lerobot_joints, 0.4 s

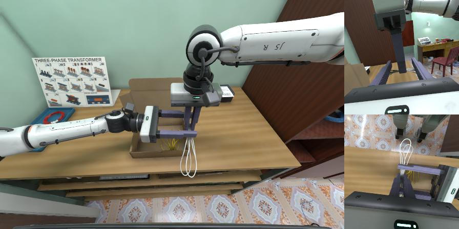R joints 110 24 -100 106 -72 84 -101, 399 -62 199, 0 -1 -100, 0 100 -1, 10. L joints 65 46 -90 109 -5 26 -111, 400 -67 213, 0 -100 -4, -100 0 0, 72. Torso joints 402. Base. Head 0 47. Camera 150 0 531, 68 0 -73, 0 -100 0
{"right_j1.pos": 110.4, "right_j2.pos": 24.1, "right_j3.pos": -100.1, "right_j4.pos": 105.7, "right_j5.pos": -72.4, "right_j6.pos": 84.2, "right_j7.pos": -101.1, "right_grip.pos": 8, "left_j1.pos": 65.4, "left_j2.pos": 45.6, "left_j3.pos": -90.3, "left_j4.pos": 108.7, "left_j5.pos": -4.8, "left_j6.pos": 25.8, "left_j7.pos": -110.7, "left_grip.pos": 56, "t1.pos": 402.3, "forward.pos": 0.0, "left.pos": 0.0, "turn_left.pos": 0.0, "pan.pos": 0.1, "tilt.pos": 47.1}

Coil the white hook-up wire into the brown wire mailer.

{"right_j1.pos": 111.8, "right_j2.pos": 18.7, "right_j3.pos": -97.9, "right_j4.pos": 100.9, "right_j5.pos": -69.9, "right_j6.pos": 85.6, "right_j7.pos": -99.8, "right_grip.pos": 4, "left_j1.pos": 65.5, "left_j2.pos": 45.6, "left_j3.pos": -90.3, "left_j4.pos": 108.7, "left_j5.pos": -4.8, "left_j6.pos": 25.8, "left_j7.pos": -110.6, "left_grip.pos": 56, "t1.pos": 402.0, "forward.pos": 0.0, "left.pos": 0.0, "turn_left.pos": 0.0, "pan.pos": 0.1, "tilt.pos": 46.9}
